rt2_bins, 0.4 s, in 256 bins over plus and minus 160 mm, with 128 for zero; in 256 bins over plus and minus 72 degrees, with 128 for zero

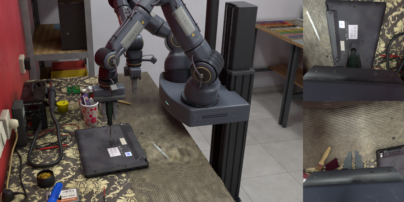R 306 -36 122, 0 0 -100, 7 100 0, 8. L 455 253 148, 0 0 -100, 100 0 0, 26. Base. Camera 588 1452 747, -22 -89 -41, -97 23 1

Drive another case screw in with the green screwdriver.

0 128 128 128 128 128 128 235 128 128 122 128 128 128 255 128 128 128
